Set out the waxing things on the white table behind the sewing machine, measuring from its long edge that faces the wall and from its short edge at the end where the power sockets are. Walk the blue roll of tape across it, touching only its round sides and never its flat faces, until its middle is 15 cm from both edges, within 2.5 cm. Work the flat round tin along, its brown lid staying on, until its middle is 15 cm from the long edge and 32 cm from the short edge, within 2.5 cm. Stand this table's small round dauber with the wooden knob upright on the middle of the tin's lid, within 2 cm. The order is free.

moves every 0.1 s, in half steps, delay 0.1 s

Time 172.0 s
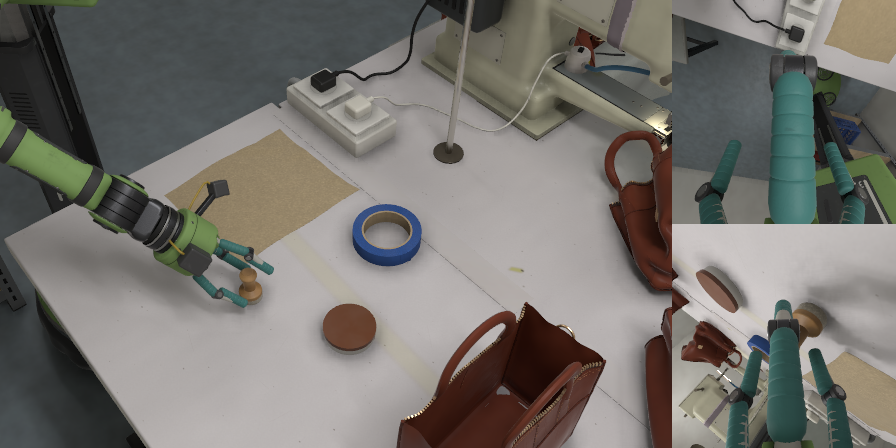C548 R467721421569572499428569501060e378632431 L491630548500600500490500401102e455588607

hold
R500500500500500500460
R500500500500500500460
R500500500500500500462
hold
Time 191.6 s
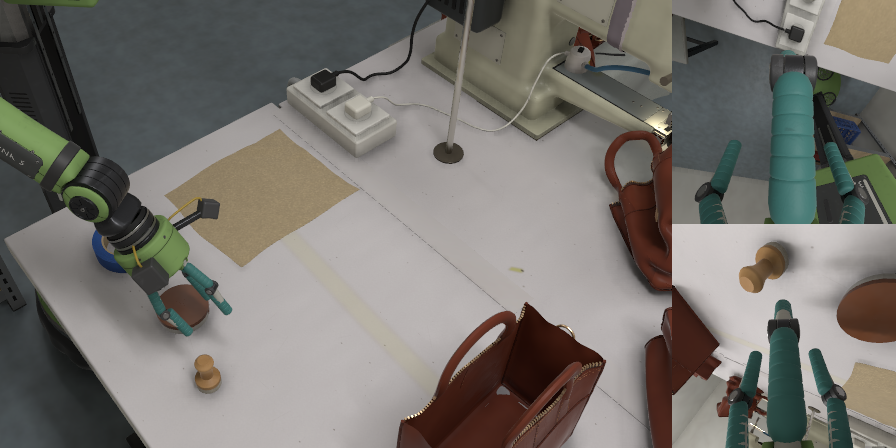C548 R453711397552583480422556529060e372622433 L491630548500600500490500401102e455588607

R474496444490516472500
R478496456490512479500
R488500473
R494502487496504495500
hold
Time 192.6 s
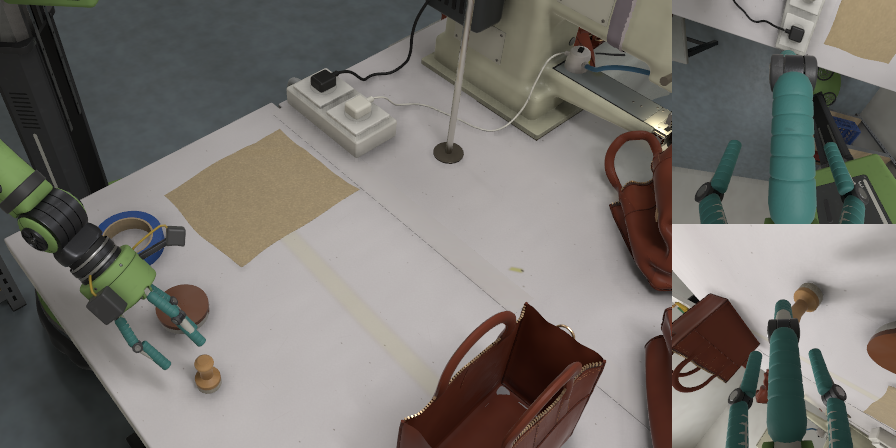C548 R449711387562572469435570531060e370622433 L491630548500600500490500401102e455588607

R518530490e510540494 Le501500502
R524544485e516554491 Le501500502
R528548484e524556491
R527546485e526552494 Le500502500
R519534489
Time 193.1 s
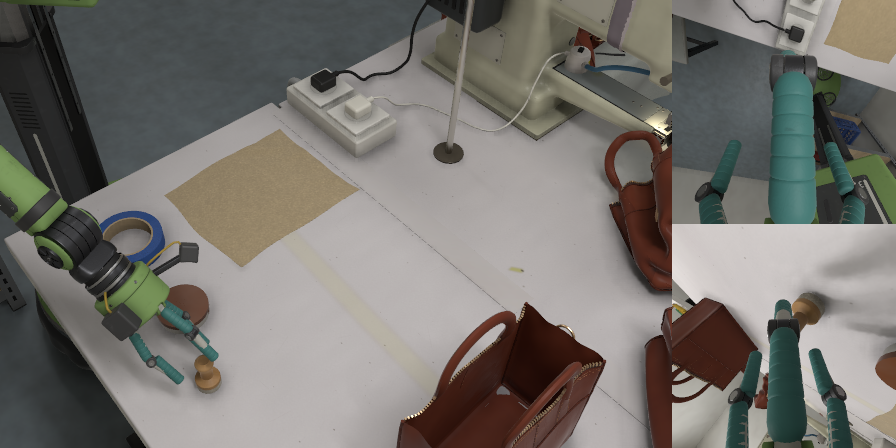C548 R453719384562572469435570531060e374632432 L491630548500600500490500401102e455588607

R512518493
hold
hold
hold
hold
R499500498500500500460
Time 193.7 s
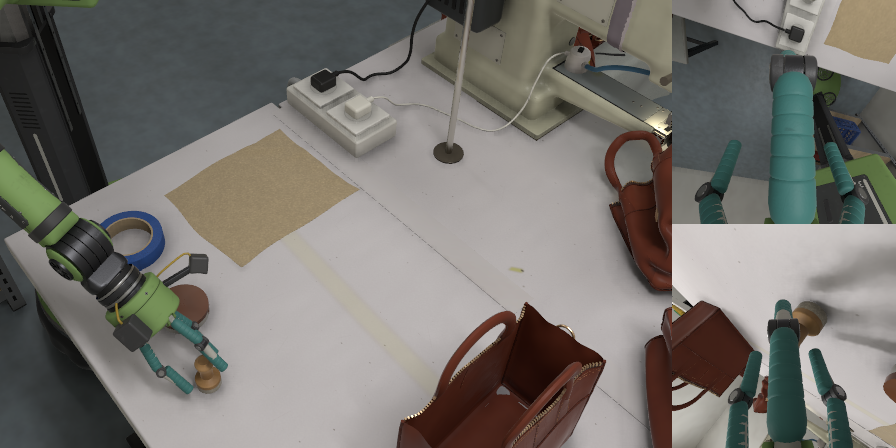C548 R455721384562572469435570531060e376634432 L491630549500600500490500401102e455588607

R499500498500500500460
R500500500500500500460
R500500500500500500474
hold
hold
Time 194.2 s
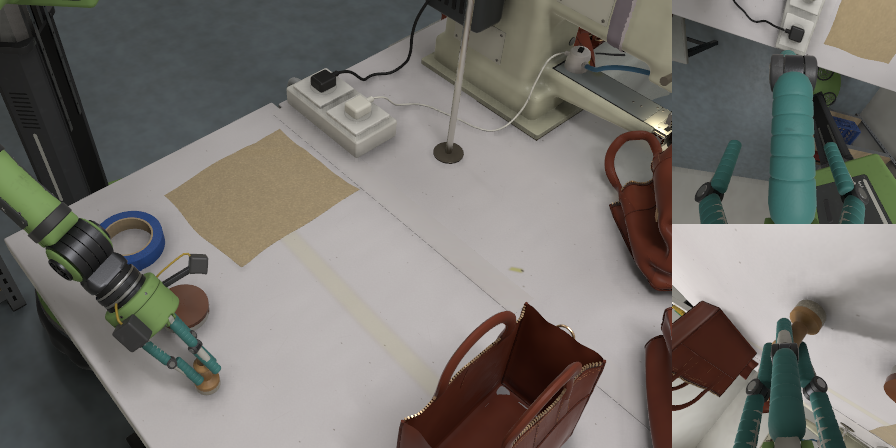C548 R455721383562572469435570531023e376634432 L491630548500600500490500401102e455588607

R500498500
R498486504
R495472507
R492452515e485452504 Le500498500
R491442526e484438506
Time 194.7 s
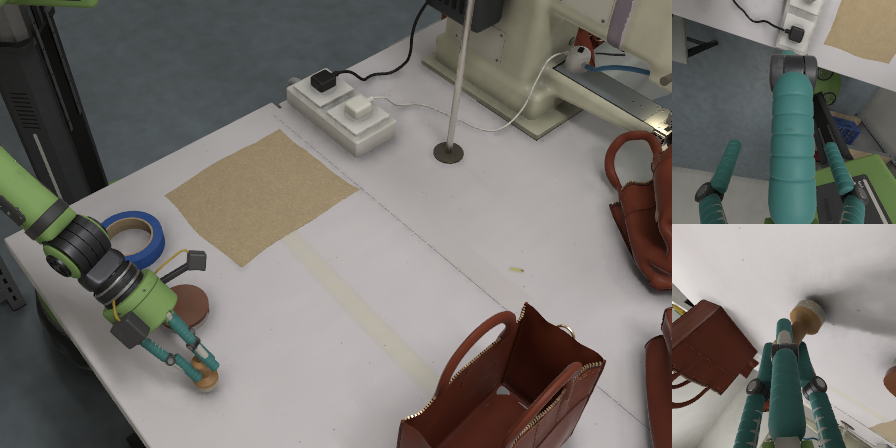C548 R454717384562572469435570531022e374631432 L491630548500600500490500401102e455588607

R489450533e478448508 Le501498502
R491468539e472472508
R489486540e461494509
R488494539
R485496538
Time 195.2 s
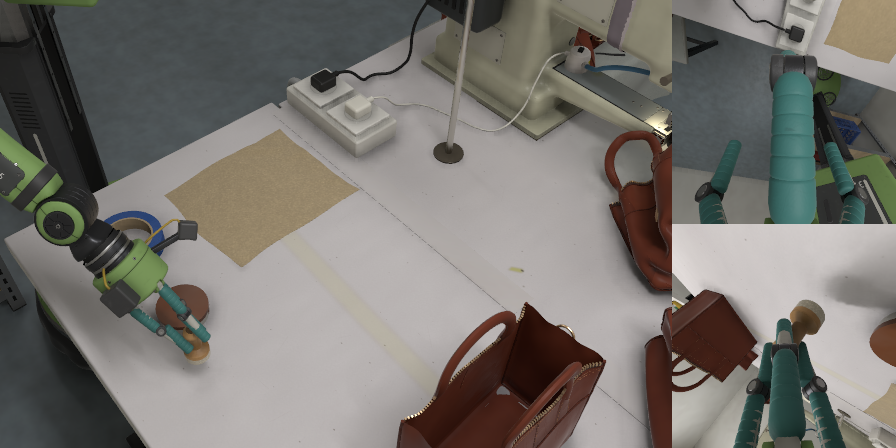C548 R451711391562572469435569531022e368625433 L491630548500600500490500401102e455588607

R482494547
R473496570
R465496589
R465500595
R467506582
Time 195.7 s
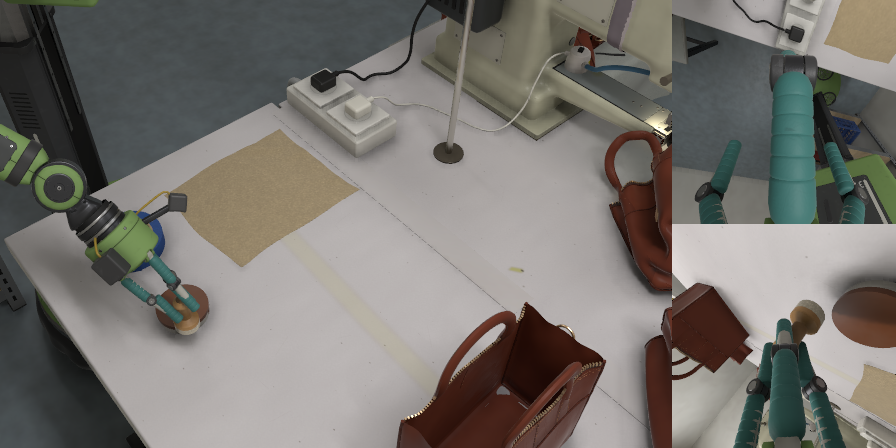C548 R446710405562572469435570531022e355628437 L491630549500600500490500401102e455588607

R478520561e460532518
R487526537
hold
hold
hold
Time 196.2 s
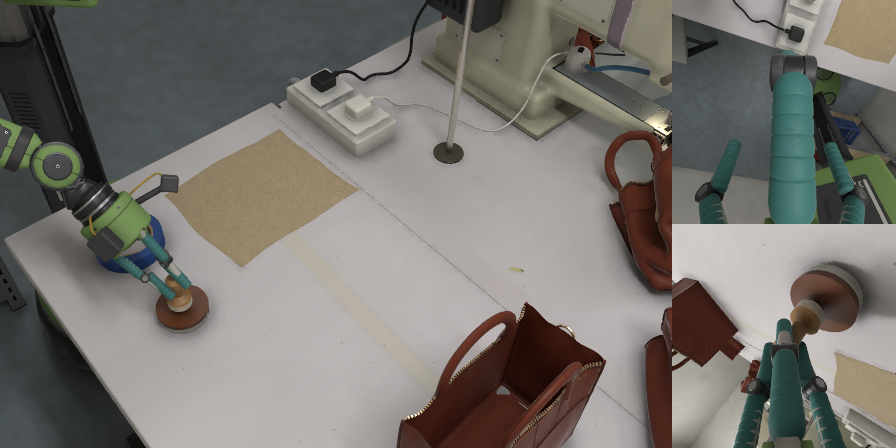C548 R442713413562572469435570531022e350632440 L491630548500600500490500401102e455588607

hold
hold
hold
R500504500
R500508503
R500512503
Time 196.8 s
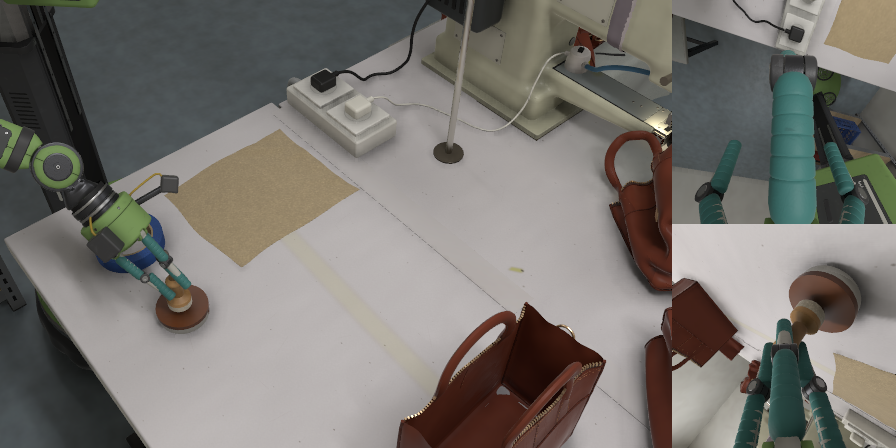C548 R442714413562572469435570531022e350633440 L491630548500600500490500401102e455588607

R498514501
R500514500
R500514500
R500512500
R500500500
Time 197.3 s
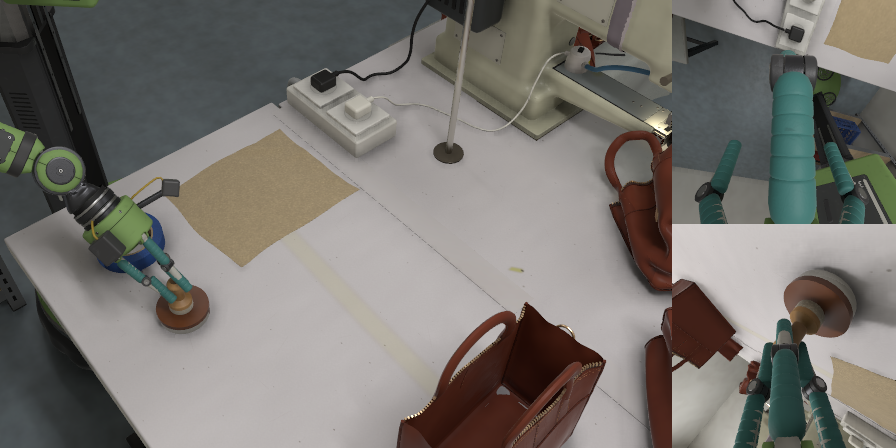C548 R442716414563571469436570531022e350635440 L491630549500600500490500401102e455588607

hold
hold
hold
hold
hold
R500500500500500500540
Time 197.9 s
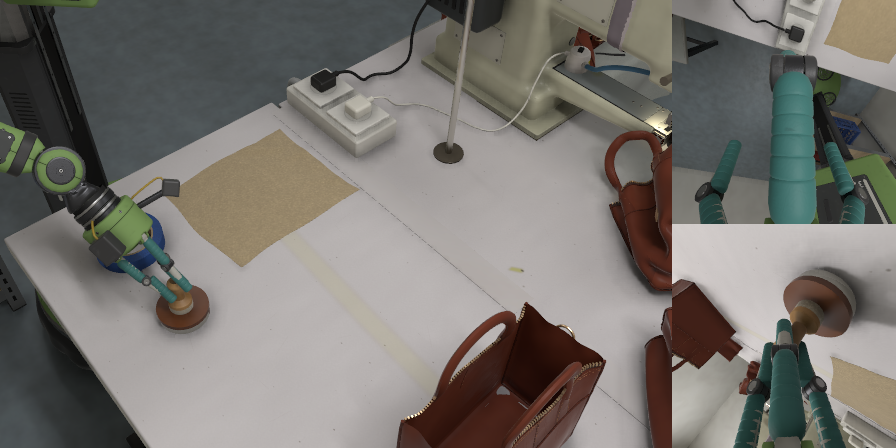C548 R442716414562572469435570531022e350634439 L491630549500600500490500401102e455588607

R500500500500500500540
R500500500500500500539
hold
hold
hold
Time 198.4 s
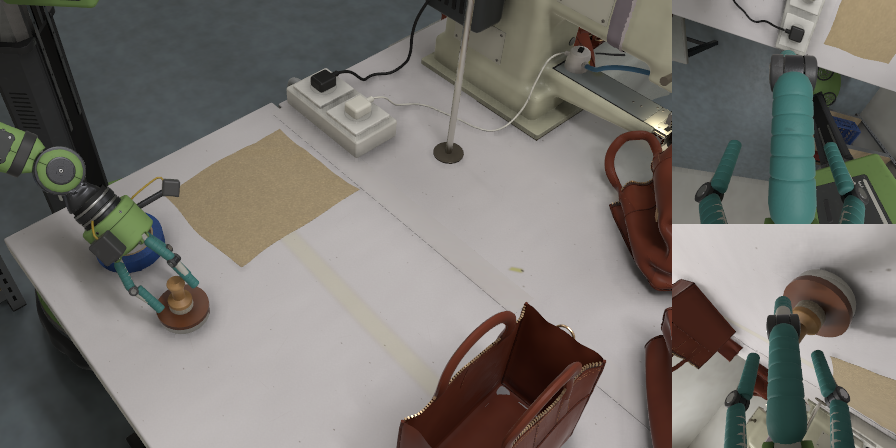C548 R442716414562572469435570531066e350634439 L491630548500600500490500401102e455588607

R497496500
R490482503
R484464509
R475442513
R472424516
R469404516
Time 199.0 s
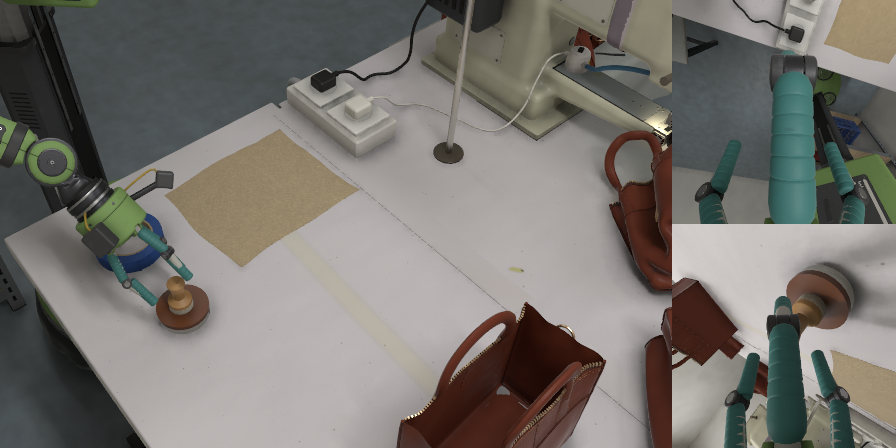C548 R439709415562572469435570531066e345628442 L491630548500600500490500401102e455588607

R472394516
R476404515
R483426511
R492458506
hold
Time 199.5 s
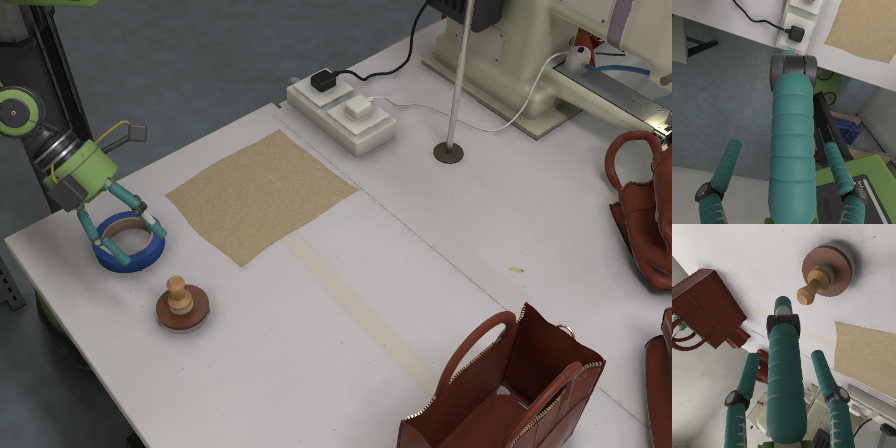C548 R434691418562572469435569531066e341612449 L491630549500600500490500401102e455588607

hold
R499500498
hold
hold
hold
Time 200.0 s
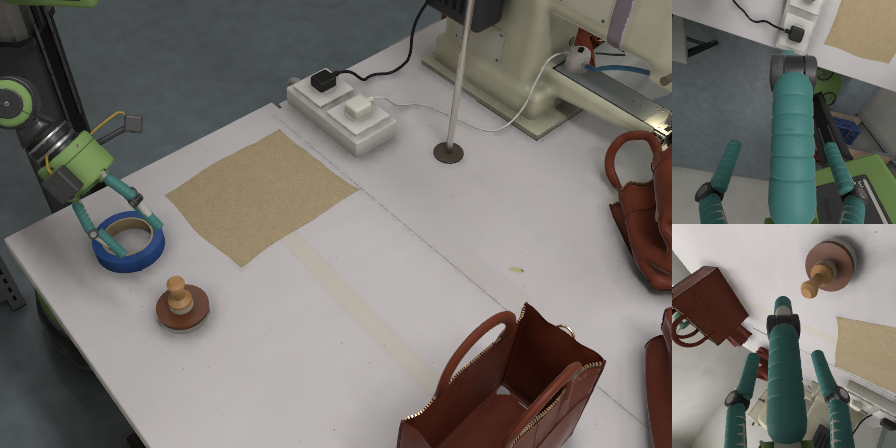C548 R434689418562572469435570531066e341611450 L491630548500600500490500401102e455588607

hold
hold
hold
hold
hold
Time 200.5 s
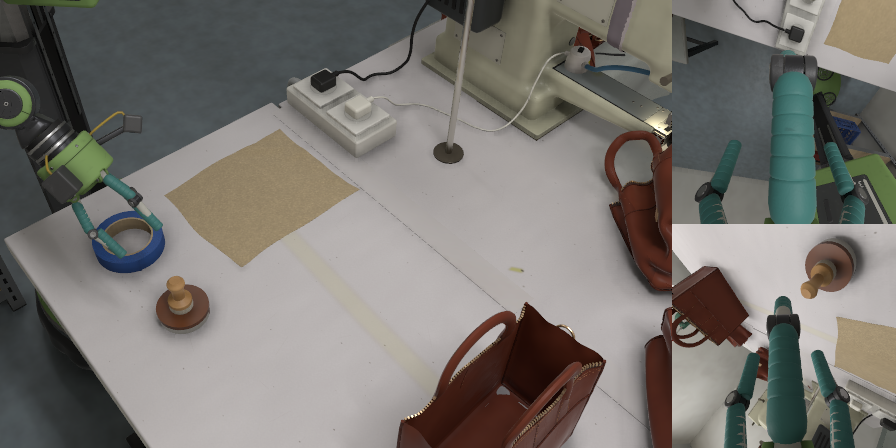C548 R434689418562572469435570531066e340611450 L491630548500600500490500401102e455588607

hold
hold
hold
hold
hold
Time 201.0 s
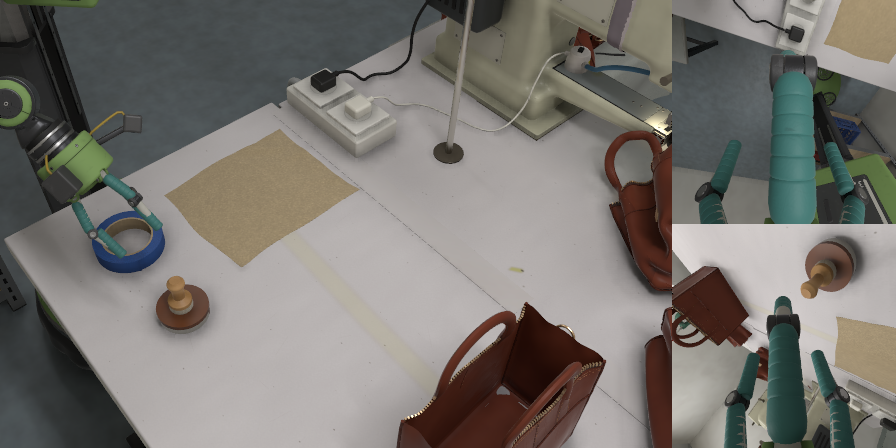C548 R434689418562572469435570531066e340611450 L491630549500600500490500401102e455588607

done
